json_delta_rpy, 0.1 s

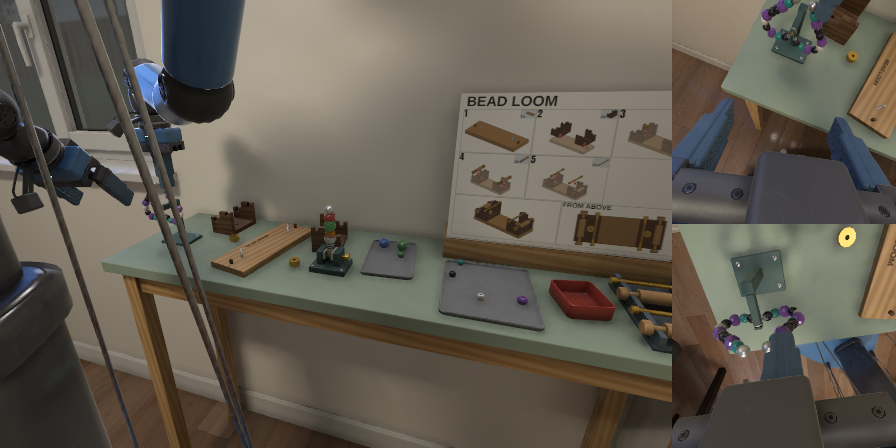R 525 57 990, 0 0 -100, -41 -91 0, 0. L 372 126 1008, 67 -15 -73, -22 -98 0, 94. Base. Camera -312 -246 1197, 92 -10 -37, -11 -99 -2

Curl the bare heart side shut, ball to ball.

{"right": {"position": {"x": 0.8, "y": 1.3, "z": 0.2}}}
